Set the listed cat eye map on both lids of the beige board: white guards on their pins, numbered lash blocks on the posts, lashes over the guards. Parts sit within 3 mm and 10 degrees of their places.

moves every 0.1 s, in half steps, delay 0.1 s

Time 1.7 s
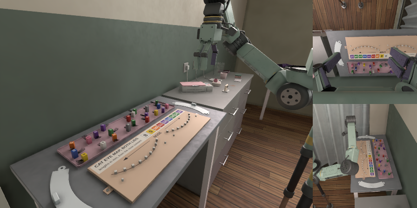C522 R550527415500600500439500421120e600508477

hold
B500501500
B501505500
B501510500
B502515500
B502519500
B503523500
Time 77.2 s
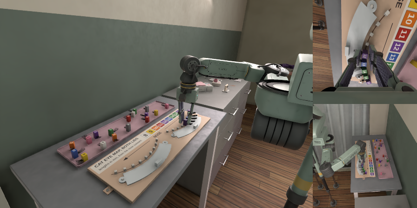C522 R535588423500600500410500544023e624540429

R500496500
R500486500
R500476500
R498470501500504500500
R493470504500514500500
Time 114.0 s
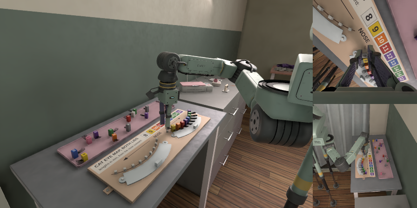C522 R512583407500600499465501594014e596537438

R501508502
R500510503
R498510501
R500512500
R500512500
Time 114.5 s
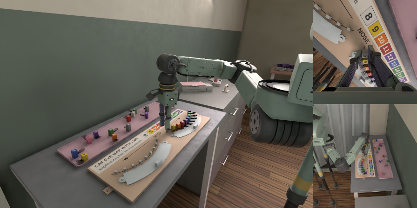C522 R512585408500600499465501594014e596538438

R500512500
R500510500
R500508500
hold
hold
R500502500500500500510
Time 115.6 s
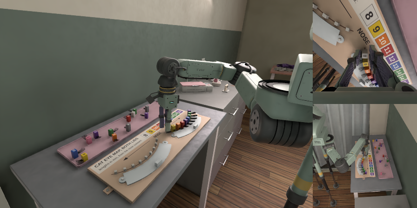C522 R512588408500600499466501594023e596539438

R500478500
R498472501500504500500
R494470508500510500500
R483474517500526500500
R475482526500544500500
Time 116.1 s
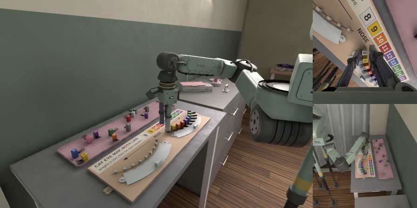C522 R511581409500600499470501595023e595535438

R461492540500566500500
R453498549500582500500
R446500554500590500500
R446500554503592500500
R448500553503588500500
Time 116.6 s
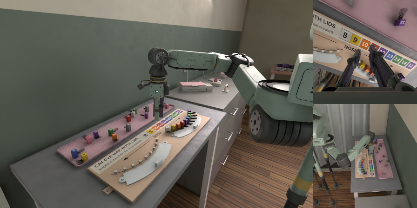C522 R500580420500600499534501594023e587528437

R448500553501588502500
R446500554501592502500
R447500552501590502500e452488495
R447500552501588502500e449492495
R448500553501588502500e448492494
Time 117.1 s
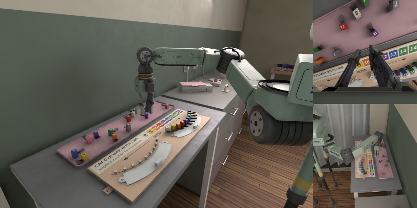C522 R487580433500600500591500542023e576524435

R446500554503590500500
R451500551502586499500
R456504544500576500500
R465508534501558502500
R478510521501536502500
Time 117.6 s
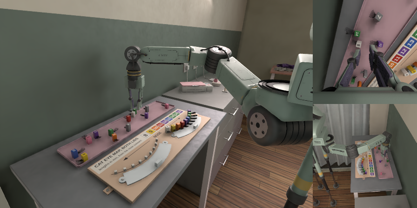C522 R474580446500600499596499471023e563523433

R489512512501520502500
R497512505
R498508501
R500504500
hold
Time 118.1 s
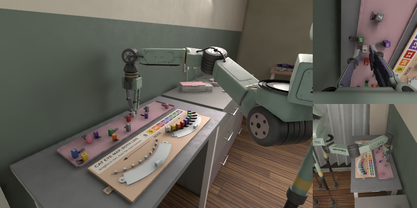C522 R472583448500600500591500458023e561524433

hold
hold
R500512497
R500522497
R499528498
R500522500
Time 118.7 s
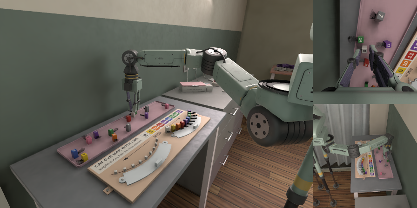C522 R472586448500600500591500458023e561526434

R500516500
R500510500
R500506500
hold
hold
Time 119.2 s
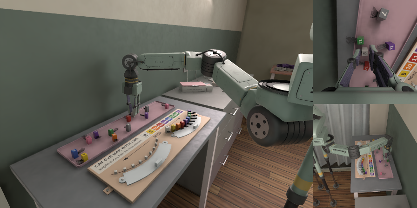C522 R472589448500600500591500458023e562527434

hold
R500500500500502500485
hold
hold
hold
hold
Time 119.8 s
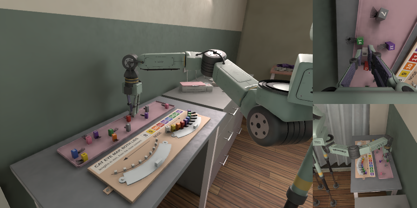C522 R472589448500600500591500458015e562527434

hold
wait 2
R500490500
R500472500
R499454498500498500500
R502446496500494500500
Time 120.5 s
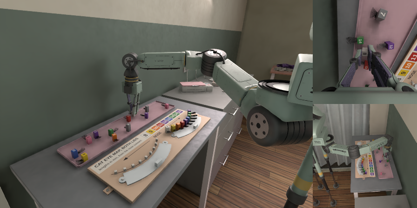C522 R472585448500600500591500458014e561524433

R505450491500482500500
R512460483502464499500
R516474469500442500500
R523488455499422498500
R526498450499410498500
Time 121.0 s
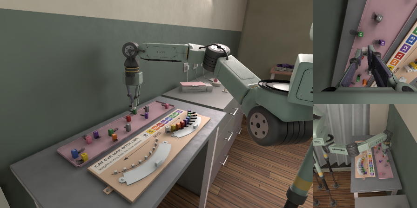C522 R475575443499600501599501488014e565521433

R528502449500406500500
R529502447500404500500
R528500449499406498500
R528500449499404498500e519524510
R528500449499402498500
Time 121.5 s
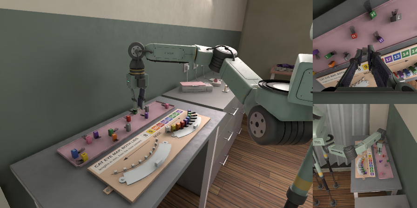C522 R482575430500600501576500565014e572524435

R529500447499402498500
R528500446499406498500
R526500447499406498500
R528500449499404498500
R528500449499404498500
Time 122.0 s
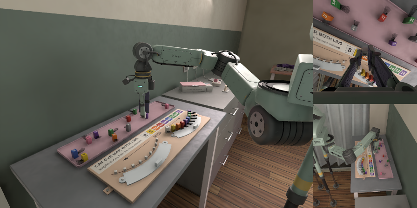C522 R490575415500600500492500600014e576529437

R529500447500402500500e511512504
R528500449499406498500e513494500
R528502449499404498500e508500501
R528500449499406498500e504506502
R528500449499404498500e507494499
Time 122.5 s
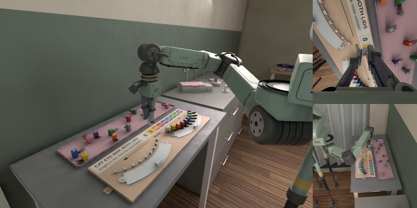C522 R496575403500600500425500567014e578531438

R526504453499412498500e504494499
R521512459500426500500
R514522470498446501500
R509528482499468498500
R504528492499484498500
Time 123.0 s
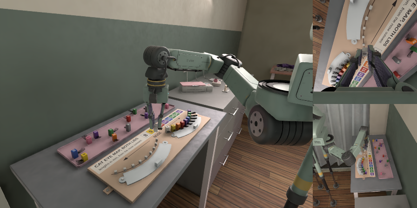C522 R502578393500600500400500508014e578533438

R502524496
R500516500
R501508502
hold
R500500500
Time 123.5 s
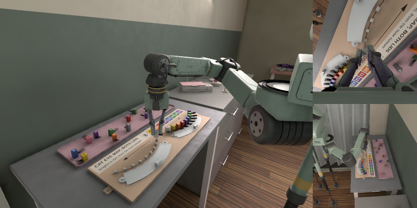C522 R502583392500600500400500504014e579536439

hold
R498502501
R498506501
R500510500
R500512500
R500512500
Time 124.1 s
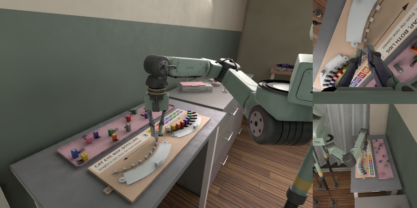C522 R502584392500600500400500504014e578536439

R500512500
R500512500
R500510500
R500508500
hold
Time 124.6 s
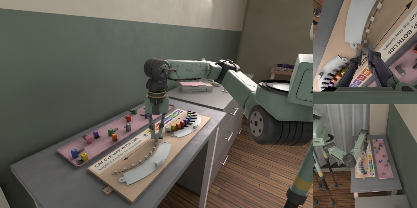C522 R502587392500600500400500504014e578538439

hold
hold
R500502500500500500510
R500502500500500500509
hold
hold
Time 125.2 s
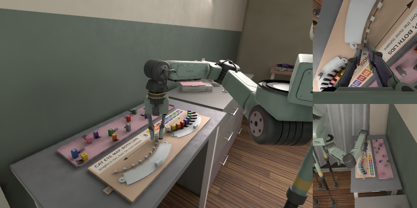C522 R502588392500600500400500504024e579538439

R500494500
R500484500
R497474500500502500500
R493470498500506500500
R484472493500518500500
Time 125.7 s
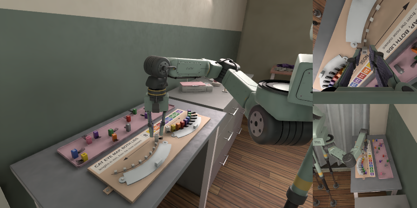C522 R502583392500600500400500506024e578535439

R467478485500536500500
R444484476500558500500
R422494465500578500500
R407498460500592500500
R403500458501598502500
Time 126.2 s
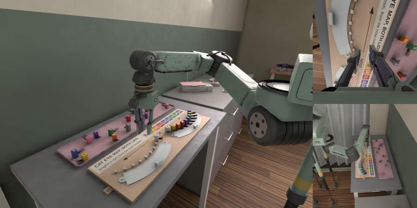C522 R484580384501600499422501563024e562526434

R404500459501598502500e409472461
R406500458501598502500e405500464
R403502458500598503500e407504460
R403502458500600503500e412492450
R404500459501598502500e417500449
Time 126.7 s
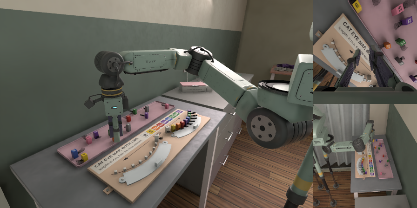C522 R460580374500600500498500600024e539522423

R406500458501596502500e416514448
R414504462501588502500e426512447
R428506469501576502500
R449508479500554503500
R469510487500532503500
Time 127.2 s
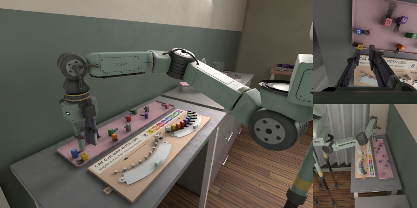C522 R443580366500600500556500583024e521524410

R485514494501516502500
R493510498501506502500
R498508501
hold
hold
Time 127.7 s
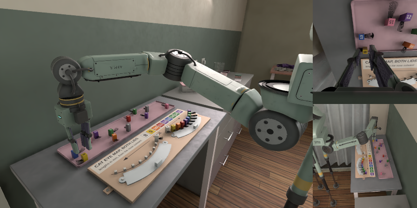C522 R441583365500600501562500579024e520525409

hold
R500510500
R501522502
R501528502
R501524502
R502516499
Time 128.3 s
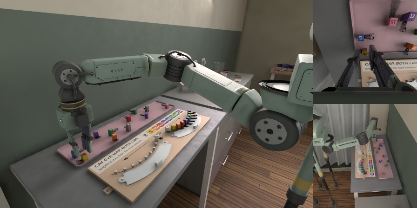C522 R441587365500600501562500579024e520527410

R500510500
R500506500
R500502500
hold
hold
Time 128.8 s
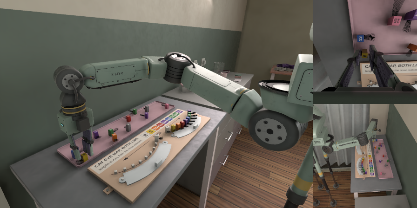C522 R441589365500600501562500579024e520527410

hold
R500500500500500500484
hold
hold
hold
hold
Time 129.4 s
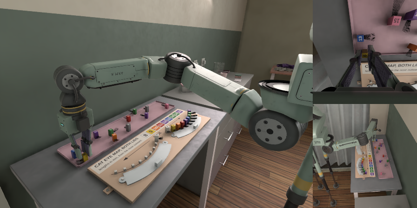C522 R441589365500600501562500579015e520527410

hold
hold
hold
R500496500
R500482500
R500464500
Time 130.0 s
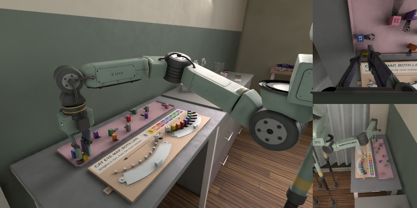C522 R441587365500600501562500579014e520527410

R504450502500498500500
R510446502499490498500
R525456508500474500500
R544468513500458500500
R566482521500436500500
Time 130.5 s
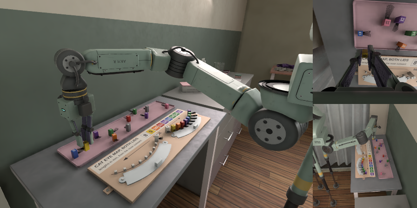C522 R446576367499600501548500588014e524522412

R583492525499420498500
R593500527499410498500
R594502529500408497500
R594502529500408497500
R593500527500410497500
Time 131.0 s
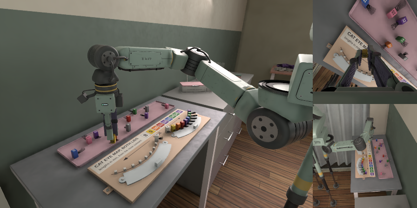C522 R468575374499600500475500597014e542525426

R593500527500410497500e571538545
R594500529500408497500
R591502529500410497500e581518532
R590504527500412497500e586506525
R577508522500424497500e576508520
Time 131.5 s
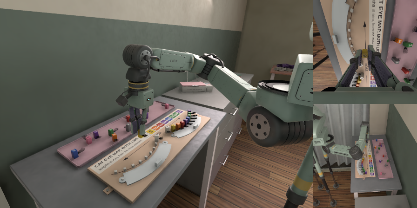C522 R491575381499600500413499550014e562531435

R562516519499438498500e567502512
R539526512499460498500e543502506
R524530507499478498500e527506504
R510528502499490498500e508514504
R504522502e503514503
